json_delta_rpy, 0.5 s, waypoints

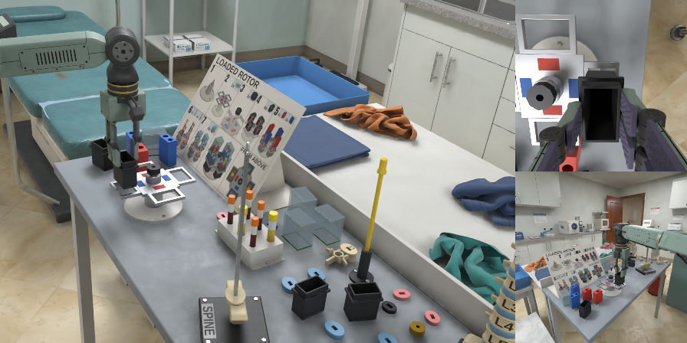R 596 304 161, 0 0 -100, -100 -9 0, 33. Base. Camera 249 -858 788, 45 75 -48, 88 -47 8

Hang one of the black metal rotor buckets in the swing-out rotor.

{"arm": {"position": {"x": 0.1, "y": -0.2, "z": -33.3}, "rotation": {"roll": 0.0, "pitch": 0.0, "yaw": 0.2}, "grip": 0.21}}
